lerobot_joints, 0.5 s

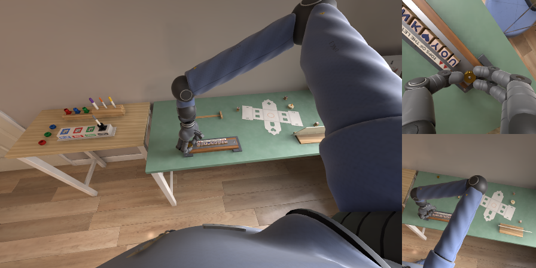R joints 100 20 -117 120 -66 -3 54, 583 -17 828, 0 0 -100, -68 73 0, 17, tips 0 -21 158, 15 17 160, -15 20 161. Torso joints 686. Base. Camera 132 -15 1495, 62 -8 -78, -14 -99 0
{"j1.pos": 100.0, "j2.pos": 20.4, "j3.pos": -116.7, "j4.pos": 120.4, "j5.pos": -65.7, "j6.pos": -3.4, "j7.pos": 54.2, "grip.pos": 11, "thumb_x.pos": 0.0, "thumb_y.pos": -21.1, "thumb_z.pos": 158.2, "index_x.pos": 15.2, "index_y.pos": 17.3, "index_z.pos": 159.9, "middle_x.pos": -15.2, "middle_y.pos": 19.8, "middle_z.pos": 160.6, "t1.pos": 686.0, "forward.pos": 0.0, "left.pos": 0.0, "turn_left.pos": 0.0}

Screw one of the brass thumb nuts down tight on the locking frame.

{"j1.pos": 102.8, "j2.pos": 18.7, "j3.pos": -120.7, "j4.pos": 120.3, "j5.pos": -61.5, "j6.pos": -2.4, "j7.pos": -0.7, "grip.pos": 13, "thumb_x.pos": 0.0, "thumb_y.pos": -21.1, "thumb_z.pos": 158.2, "index_x.pos": 15.2, "index_y.pos": 20.4, "index_z.pos": 159.8, "middle_x.pos": -15.2, "middle_y.pos": 20.3, "middle_z.pos": 160.6, "t1.pos": 687.9, "forward.pos": 0.0, "left.pos": 0.1, "turn_left.pos": 0.0}
